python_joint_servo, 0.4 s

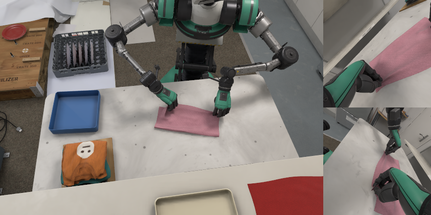R joints 78 56 -66 103 99 -63 -44, 521 -139 14, 1 1 -100, 14 99 1, 0, tips 14 47 120, 21 58 124, 4 57 124, -12 54 122, -28 56 110. L joints 78 49 -74 121 31 -77 69, 550 103 17, 10 -1 -99, -99 6 -10, 0, tips 14 -42 125, 23 -50 126, 2 -50 126, -13 -47 122, -28 -49 109. Torso joints 123. Base. Camera 1223 -118 1093, -53 -4 -85, -11 99 2
right.servo_j([1.357, 0.982, -1.160, 1.796, 1.732, -1.106, -0.776])
right.gripper.move(0.000)
right.move_thumb(0.014, 0.047, 0.120)
right.move_index(0.021, 0.058, 0.124)
right.move_middle(0.004, 0.057, 0.124)
right.move_ring(-0.012, 0.054, 0.122)
right.move_little(-0.028, 0.056, 0.110)
left.servo_j([1.354, 0.849, -1.287, 2.115, 0.535, -1.345, 1.204])
left.gripper.move(0.000)
left.move_thumb(0.014, -0.042, 0.125)
left.move_index(0.023, -0.050, 0.126)
left.move_middle(0.002, -0.050, 0.126)
left.move_ring(-0.013, -0.047, 0.122)
left.move_little(-0.028, -0.049, 0.109)
torso.move(0.123)
base.move(0.000, 0.000, 0.000)

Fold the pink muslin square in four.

right.servo_j([1.366, 0.981, -1.154, 1.795, 1.736, -1.117, -0.771])
right.move_thumb(0.018, 0.067, 0.109)
right.move_index(0.020, 0.043, 0.118)
right.move_middle(0.004, 0.050, 0.121)
left.servo_j([1.361, 0.846, -1.280, 2.111, 0.547, -1.350, 1.196])
left.move_thumb(0.019, -0.076, 0.108)
left.move_index(0.018, -0.030, 0.116)
left.move_middle(0.005, -0.039, 0.120)
left.move_ring(-0.013, -0.048, 0.122)
left.move_little(-0.027, -0.049, 0.109)
